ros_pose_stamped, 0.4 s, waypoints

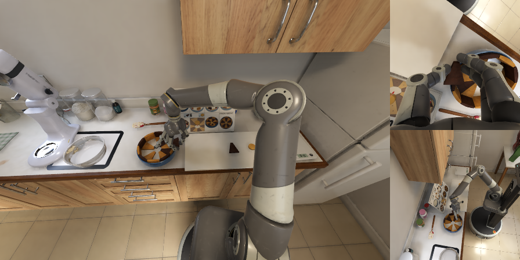R 446 356 93, -10 -1 -99, -64 77 6, 21, tips 0 -21 175, 30 11 175, 0 24 179, -30 114 166. Base. Head 11 47. Camera 18 172 695, 67 13 -73, 18 -98 0
pose: {position: {x: 0.4458, y: 0.3557, z: 0.0931}, orientation: {x: 0.340, y: -0.939, z: -0.014, w: 0.049}}
gripper: {position: 0.0215}
thumb: {thumb_x: 0.0000, thumb_y: -0.0212, thumb_z: 0.1746}
index: {index_x: 0.0303, index_y: 0.0114, index_z: 0.1751}
middle: {middle_x: 0.0000, middle_y: 0.0235, middle_z: 0.1785}
ring: {ring_x: -0.0303, ring_y: 0.1136, ring_z: 0.1662}
base: {forward: 0.0000, left: 0.0000, turn_left: 0.000}
head: {pan: 0.186, tilt: 0.822}

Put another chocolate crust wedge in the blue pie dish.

pose: {position: {x: 0.4610, y: 0.5078, z: 0.0909}, orientation: {x: 0.423, y: -0.903, z: -0.009, w: 0.075}}
gripper: {position: 0.0070}
thumb: {thumb_x: 0.0000, thumb_y: -0.0127, thumb_z: 0.1716}
index: {index_x: 0.0303, index_y: 0.0117, index_z: 0.1752}
middle: {middle_x: 0.0000, middle_y: 0.0091, middle_z: 0.1739}
ring: {ring_x: -0.0303, ring_y: 0.1190, ring_z: 0.1612}
base: {forward: 0.0000, left: -0.0001, turn_left: 0.000}
head: {pan: 0.184, tilt: 0.821}
